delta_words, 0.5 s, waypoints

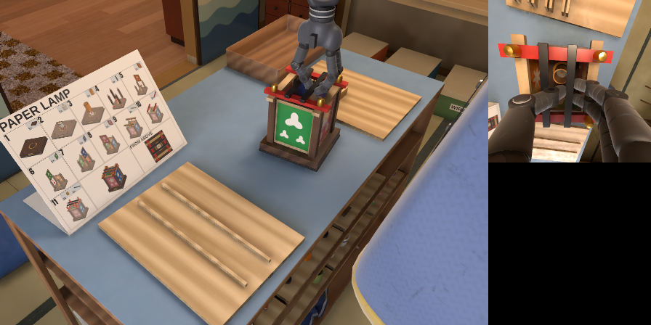R 189 582 940, 3 100 -3, 86 -4 -50, 8, tips 0 -16 176, 15 14 178, -15 14 178. Base. Camera 797, 0 68 74, 100 0 0

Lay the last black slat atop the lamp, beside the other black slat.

R down 2 open 5t500498500i500503500m500503500 B500500500
